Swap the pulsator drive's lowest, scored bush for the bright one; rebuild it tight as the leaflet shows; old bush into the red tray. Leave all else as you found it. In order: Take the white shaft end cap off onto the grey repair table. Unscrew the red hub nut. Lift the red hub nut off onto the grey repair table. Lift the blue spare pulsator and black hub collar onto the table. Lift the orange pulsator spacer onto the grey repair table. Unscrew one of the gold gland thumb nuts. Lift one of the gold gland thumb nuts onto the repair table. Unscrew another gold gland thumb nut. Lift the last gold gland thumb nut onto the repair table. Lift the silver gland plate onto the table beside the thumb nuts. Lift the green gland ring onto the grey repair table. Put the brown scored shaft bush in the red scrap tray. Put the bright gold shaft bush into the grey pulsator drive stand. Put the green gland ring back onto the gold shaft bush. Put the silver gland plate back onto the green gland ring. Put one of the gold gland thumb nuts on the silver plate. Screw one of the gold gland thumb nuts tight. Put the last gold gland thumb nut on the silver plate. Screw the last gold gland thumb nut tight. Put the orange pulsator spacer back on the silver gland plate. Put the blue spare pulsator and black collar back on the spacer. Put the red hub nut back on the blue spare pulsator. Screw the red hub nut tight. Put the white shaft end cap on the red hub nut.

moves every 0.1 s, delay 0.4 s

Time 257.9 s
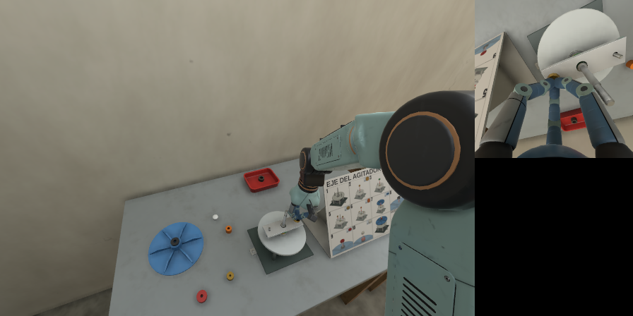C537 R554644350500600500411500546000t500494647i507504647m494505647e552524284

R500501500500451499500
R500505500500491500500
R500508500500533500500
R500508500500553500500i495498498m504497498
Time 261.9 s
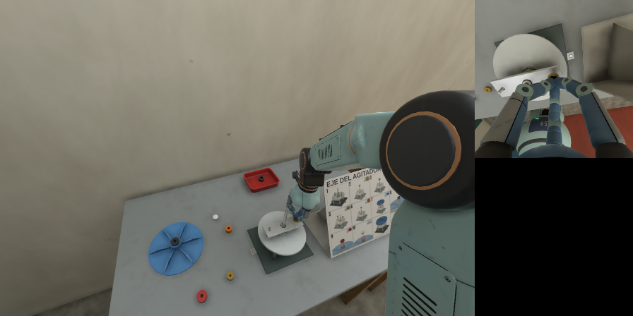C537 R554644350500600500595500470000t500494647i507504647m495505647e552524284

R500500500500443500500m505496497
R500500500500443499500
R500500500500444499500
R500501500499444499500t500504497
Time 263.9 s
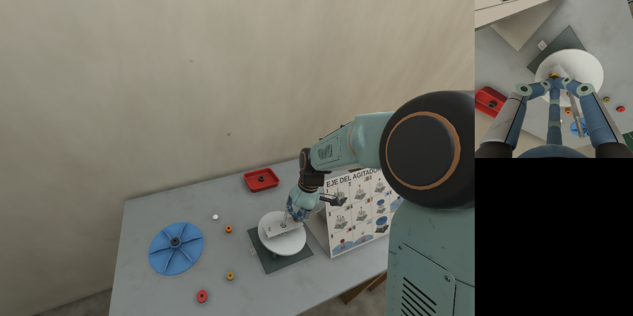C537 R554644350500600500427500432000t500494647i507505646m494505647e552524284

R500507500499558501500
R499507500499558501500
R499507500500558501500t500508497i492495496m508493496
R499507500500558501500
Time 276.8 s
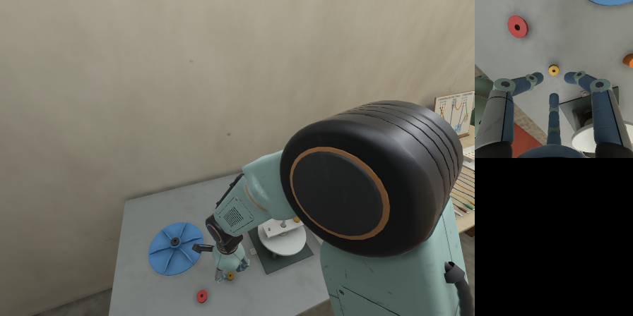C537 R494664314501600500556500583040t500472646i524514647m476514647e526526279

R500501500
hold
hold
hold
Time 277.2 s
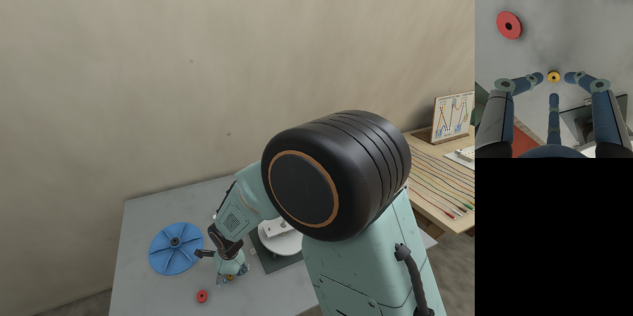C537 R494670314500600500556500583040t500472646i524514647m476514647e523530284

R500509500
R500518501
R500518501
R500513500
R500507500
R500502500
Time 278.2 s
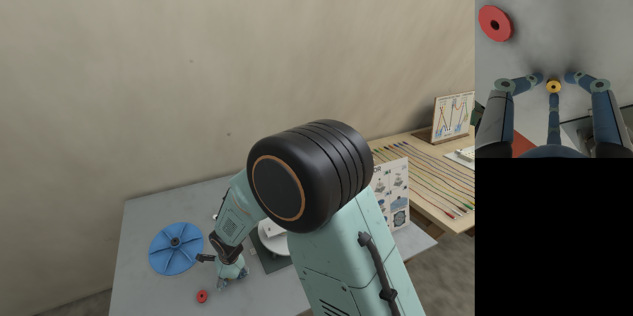C537 R494677314500600500556500583040t500472646i524514647m476514647e519535289

hold
Rt500505500i496497500m504497500
hold
Ri495497500
Rt500505500i495498500m504498500
Ri495498500m504498500
Rt500505500i495497500m504498500
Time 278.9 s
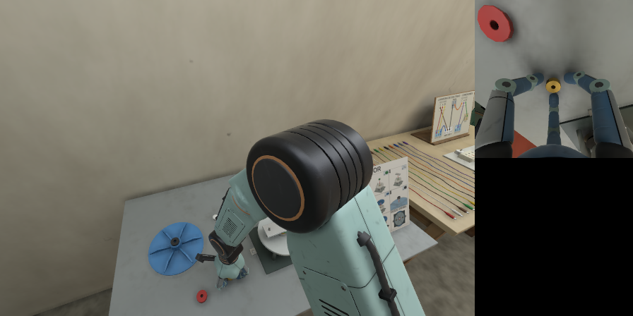C537 R494678314500600500556500583036t500475646i523513647m477513647e519535289

Rt500505500i495497500m504498500
Rt500500501i495497500m505498500
Rt500503498i495497497m505497497
Rt500509495i488493493m512493493
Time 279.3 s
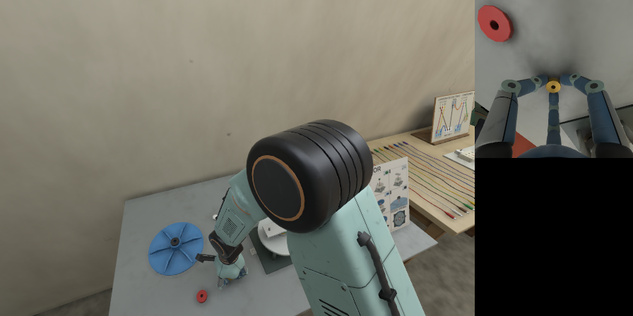C537 R494678314500600500556500583025t500480646i517510647m482510647e519535289

Rt500515492i482490488m518490489
Rt500515493i482490489
R500498500m518490490
R500494500
R500492500
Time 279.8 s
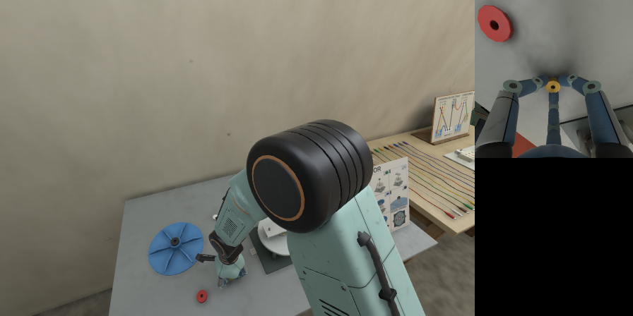C537 R494678314500600500556500583020t500482646i515508646m484509646e519535289

R500493500
R500496500
hold
hold
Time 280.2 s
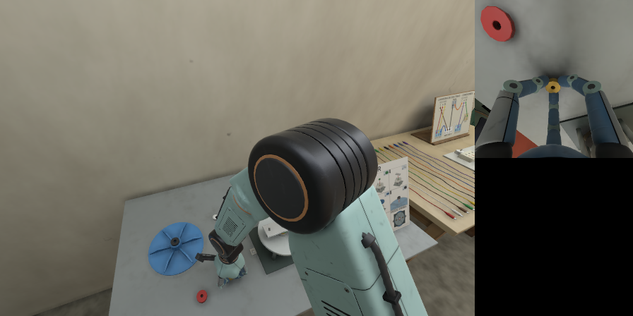C537 R494676314500600500556500583019t500482646i514508646m484509646e520534288

R501490500
R502478501500498500500
R505465504500491500500
R509457507500484500500
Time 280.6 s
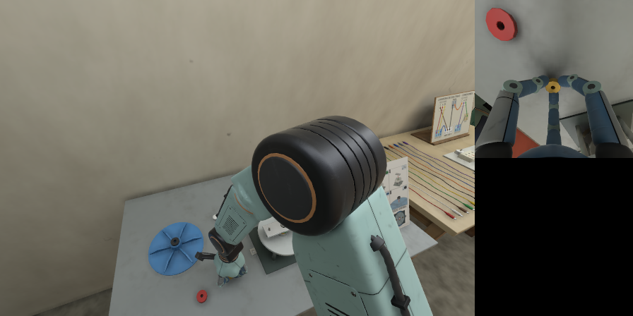C537 R494675314500600500556500583019t500482646i514508646m484509646e520533287

R516455512500473500500
R522459516500464499500
R525464520500457499500
R526471521500455499500
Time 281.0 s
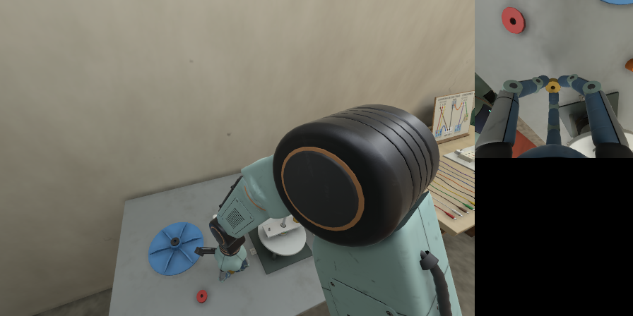C537 R496663315500600500548500588019t500482646i514508646m484509646e525528282

R526475521500455499500
R526477520500454498500
R526476520500453498500
R526477520500455499500
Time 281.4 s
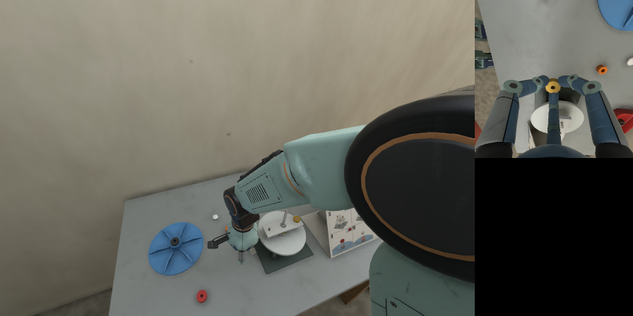C537 R505647322499600500495500600019t500482646i514508646m484509646e536520273

R525478520500456499500i484490490m518489489
R523481518500459499500
R519488515500466499500
R515497512500473499500
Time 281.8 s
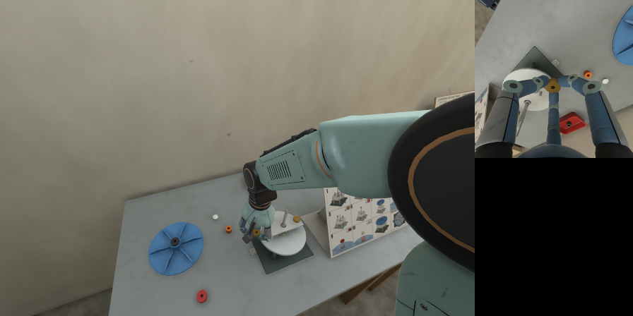C537 R516636331499600500433500574019t500483646i514508646m484509646e542518270

R511510509500480499500
R507519506501487499500
R503519503501494499500
R501514501
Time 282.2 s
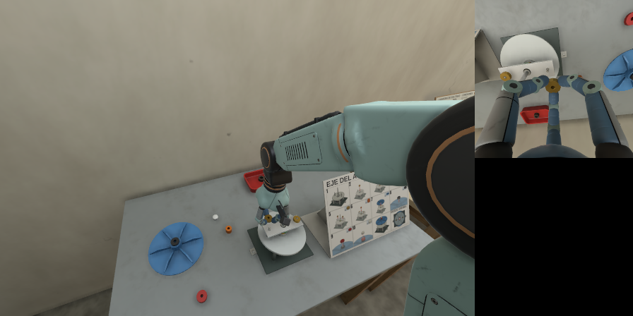C537 R525630338499600500404499528019t500482646i514508646m484509646e545517269

R500507500500500500500
hold
hold
hold
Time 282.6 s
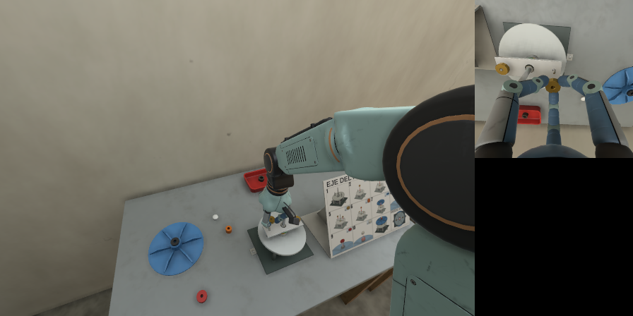C537 R528636340500600500401500511019t500482646i514508646m484509646e545519274

hold
R499508499
R499516498m517488490
R499517498
R499513499
R500510500
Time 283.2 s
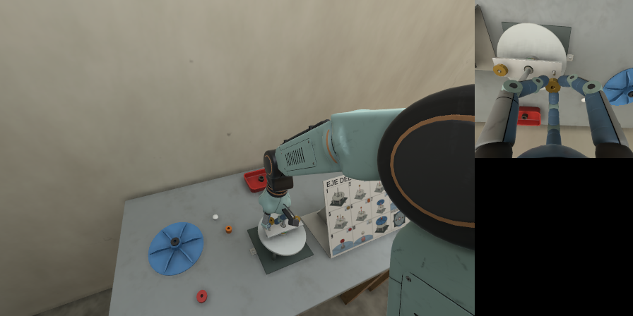C537 R528637340500600500401500511019t500482646i514508646m484509646e544520275

R500507500
R500504500
hold
hold
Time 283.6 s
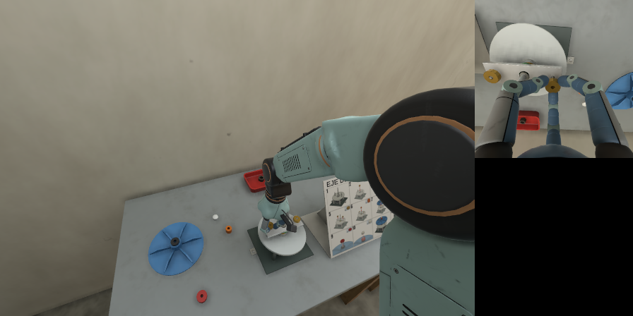C537 R527644340500600500401500512019t500482646i514508646m483508646e543522278

hold
R500503500
R500505500500503500500
R500504501500521500500
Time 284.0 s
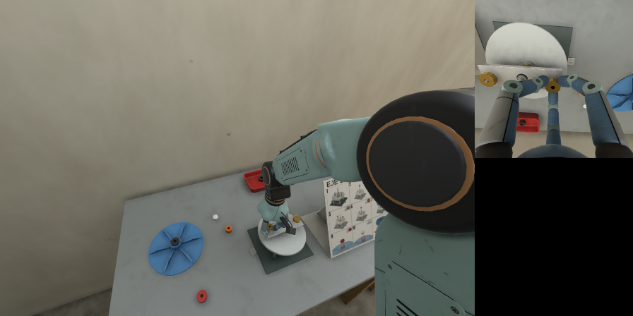C537 R527646340500600500401500512019t500482646i514508646m483508646e543522280

R499502501500541501500
R499502501500550501500
R499502501500552501500t500515493i485491492m518489490
R499502501500552500500
R499502501500549500500
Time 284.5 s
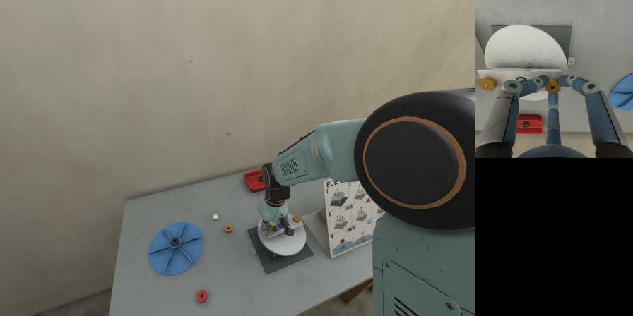C537 R528647340500600500403500524019t500482646i514508646m484508646e543523280

R499502501500530500500
hold
R499502500500502501500
hold
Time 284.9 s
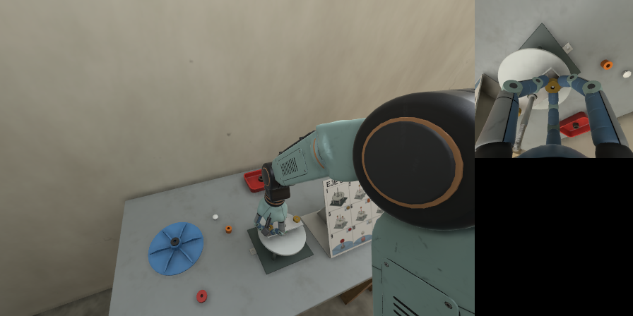C537 R527647340500600500446500584019t500482646i514508646m484509646e543523281

hold
Rt500511495i488493494m513491493
Rt500504498i496498498m505497498
Rt500499500i501500500m499501500
